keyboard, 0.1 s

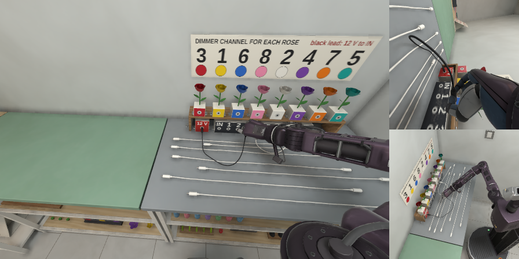R 208 434 444, 2 72 70, -94 -22 26, 2, tips 16 29 90, 15 49 93, 5 38 53, -9 35 47, -18 35 43. Base. Camera 542, 0 68 73, 100 0 0

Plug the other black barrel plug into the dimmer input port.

> a15 f11 w7 q2 l3 x2 thumb -1 -3 2 index 0 2 2
